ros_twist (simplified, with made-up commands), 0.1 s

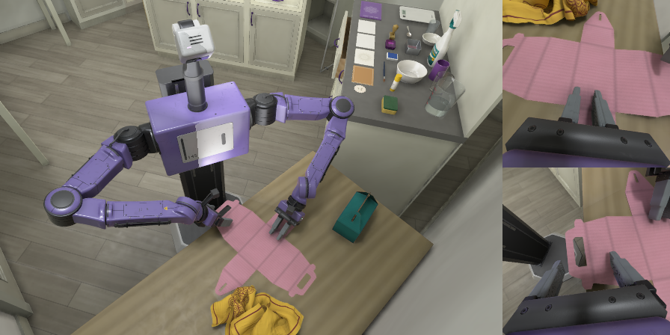R 316 -26 865, -16 56 -81, 89 44 13, 85. L 449 149 840, 32 -64 -70, -90 -44 -1, 24. Base. Camera 867 -153 1916, -55 24 -80, 37 93 3

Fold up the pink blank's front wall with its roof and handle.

right_twist: {linear: {x: 0.015, y: 0.003, z: 0.010}, angular: {x: 0.17, y: -0.38, z: 0.00}}
right_gripper: {position: 0.085}
left_twist: {linear: {x: 0.000, y: 0.000, z: 0.000}, angular: {x: 0.00, y: 0.00, z: 0.00}}
left_gripper: {position: 0.024}
cmd_vel: {linear: {x: 0.000, y: 0.000}, angular: {z: 0.00}}
